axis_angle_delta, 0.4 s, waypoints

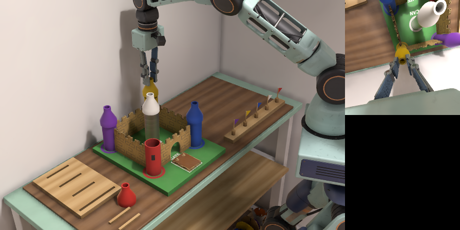R 625 -162 211, 1 0 -100, 41 91 0, 24. Base. Camera 96 1203 986, 26 -80 -54, -95 -30 -2

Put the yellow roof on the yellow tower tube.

position: -0.1 0.0 -1.6; rotation: -0.69 0.18 0.70 0.6; gripper: 2.0
